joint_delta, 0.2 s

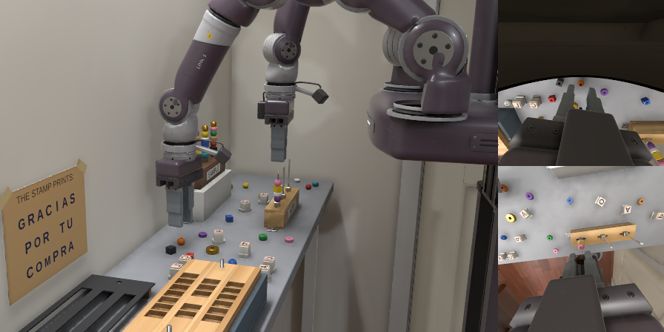R joints -32 37 -1 129 -1 16 33, 336 -22 158, -1 -1 -100, -2 -100 1, 16. L joints -5 50 27 74 1 29 -10, 504 149 57, -1 -1 -100, -25 -97 1, 26. Torso joints 773. Base. Camera 183 1201 424, 17 -96 -23, -98 -18 2

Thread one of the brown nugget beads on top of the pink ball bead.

R500509504496500491501495 B500500500
